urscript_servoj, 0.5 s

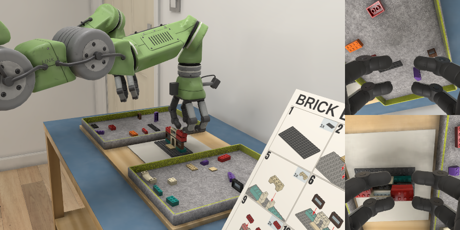R joints -18 17 68 14 43 -123 151, 583 -30 74, 0 0 -100, 0 -100 0, 23, tips 18 -20 130, 18 19 130, -18 19 130, -18 -18 131. L joints 9 -15 67 69 64 -142 -64, 523 230 100, 22 -11 -97, 42 91 -1, 24, tips 19 20 131, 18 -20 130, -18 -20 130, -18 20 130. Torso joints 666. Base. Camera 113 -865 425, 43 85 -31, 89 -45 1
servoj([-0.3203, 0.2938, 1.1919, 0.2517, 0.7480, -2.1498, 2.6381]) # right
rq_move(208) # right
set_thumb([0.018, -0.020, 0.130]) # right
set_index([0.018, 0.019, 0.130]) # right
set_middle([-0.018, 0.019, 0.130]) # right
set_ring([-0.018, -0.018, 0.131]) # right
servoj([0.1504, -0.2620, 1.1766, 1.2123, 1.1148, -2.4782, -1.1228]) # left
rq_move(207) # left
set_thumb([0.019, 0.020, 0.131]) # left
set_index([0.018, -0.020, 0.130]) # left
set_middle([-0.018, -0.020, 0.130]) # left
set_ring([-0.018, 0.020, 0.130]) # left
set_torso([0.666])
set_base([0.000, 0.000, 0.0000])

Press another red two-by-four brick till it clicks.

servoj([-0.3204, 0.2932, 1.1920, 0.2526, 0.7478, -2.1493, 2.6374]) # right
rq_move(238) # right
set_thumb([0.018, -0.013, 0.130]) # right
set_index([0.018, 0.010, 0.130]) # right
set_middle([-0.018, 0.010, 0.130]) # right
set_ring([-0.018, -0.009, 0.131]) # right
set_index([0.018, -0.019, 0.130]) # left
set_middle([-0.018, -0.019, 0.130]) # left
set_ring([-0.018, 0.019, 0.130]) # left
set_base([0.000, 0.000, -0.0001])
